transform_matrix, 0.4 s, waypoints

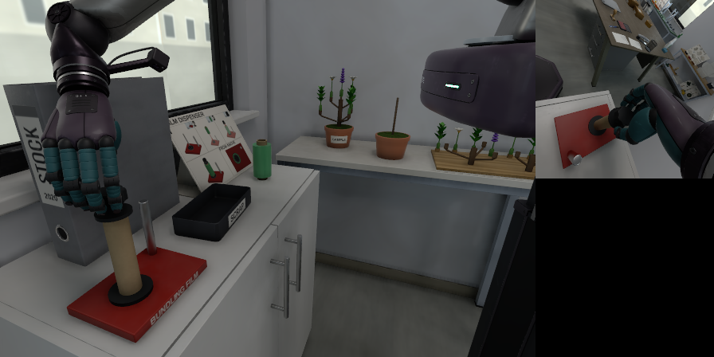R 573 148 182, 0 0 -100, -53 85 0, 43, tips 13 18 124, 21 75 126, 3 75 126, -13 67 121, -28 69 110. Base. Camera 293 467 344, 19 -91 -36, -98 -19 -1
matrix: -0.847 -0.531 0.000 0.573 -0.531 0.847 0.000 0.148 0.000 0.000 -1.000 0.182; gripper: 0.043; thumb: 0.013 0.018 0.124; index: 0.021 0.075 0.126; middle: 0.003 0.075 0.126; ring: -0.013 0.067 0.121; little: -0.028 0.069 0.110
base: 0.000 0.000 0.000

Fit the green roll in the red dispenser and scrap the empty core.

matrix: -0.961 0.277 -0.005 0.573 0.277 0.961 -0.003 0.148 0.004 -0.004 -1.000 0.182; gripper: 0.048; thumb: 0.014 0.015 0.124; index: 0.020 0.078 0.126; middle: 0.005 0.078 0.126; ring: -0.013 0.078 0.121; little: -0.028 0.080 0.109
